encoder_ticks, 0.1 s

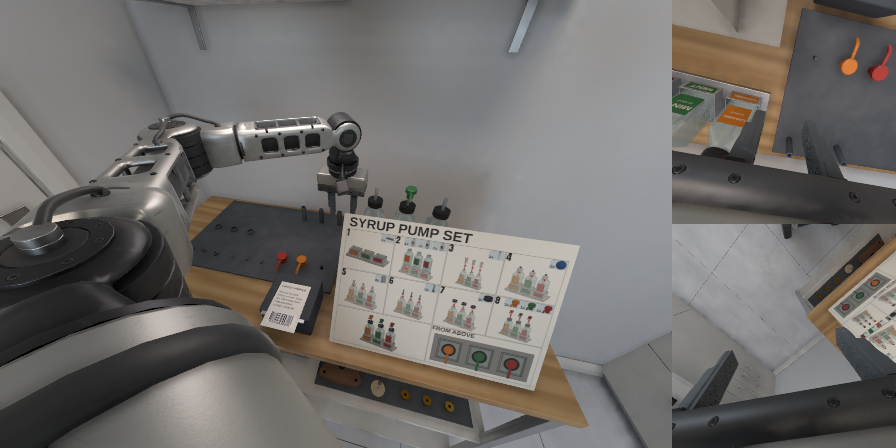R joints -18 131 40 103 -48 94 -145, 371 -284 432, 0 0 -100, 0 100 0, 110. L joints 84 69 -84 97 84 -88 58, 453 381 193, 7 4 -100, -49 87 0, 42. Torso joints 481. Base. Head 44 40. Camera 101 60 544, 55 54 -64, 70 -71 0
1843,3543,2499,3215,1497,3121,402,110,3000,2829,1088,3155,3002,1051,2707,42,481,0,0,2048,2554,2498

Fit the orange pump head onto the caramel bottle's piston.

1843,3544,2499,3215,1497,3121,402,110,2949,2915,1074,3225,2973,1119,2703,42,481,0,0,2048,2552,2498
